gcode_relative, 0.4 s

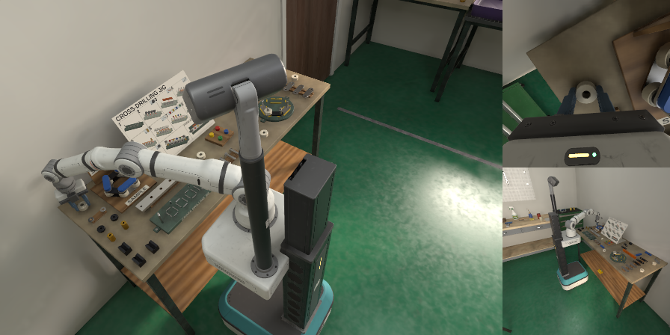R 751 299 22, 1 0 -100, -40 -92 0, 38. Base. Camera -383 530 1136, 42 -51 -75, -83 -56 -8

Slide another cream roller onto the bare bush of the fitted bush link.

G91 G1 X-13.8 Y-32.0 Z66.1 A0.0 B0.0 C0.0 S27.7
